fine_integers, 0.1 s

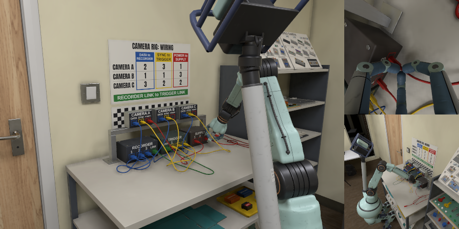R 542 -231 882, 56 -1 -83, -83 2 -56, 6, tips 0 -12 132, 9 5 132, -9 5 132. Base. Camera -403 773 1296, 77 -61 -20, -62 -79 0
54184,-23055,88227,-18703,19037,-5756,620,0,-1242,13150,950,464,13209,-917,472,13199,0,0,0

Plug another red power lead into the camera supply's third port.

53773,-23085,88927,-18696,19041,-5759,1974,0,-1800,13314,1577,873,13244,-1536,881,13230,-11,-3,-3
